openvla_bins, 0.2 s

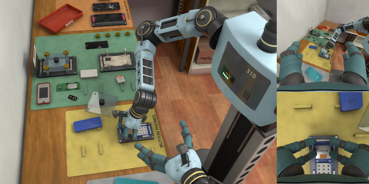R -64 169 1254, -41 65 64, -16 -74 65, 29, tips 19 -23 109, 19 22 109, -19 23 109, -19 -22 109. L 63 127 789, -42 -50 76, 89 -40 23, 112, tips 19 66 131, 19 -66 131, -19 -66 131, -19 66 131. Base. Camera 1087, 5 -64 -76

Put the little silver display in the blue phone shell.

128 127 128 128 128 128 70 128 128 128 128 128 128 128 128 128 128 127 128 128 128 128 128 128 128 255 128 128 128 128 128 128 128 128 128 128 128 128 128 128 128
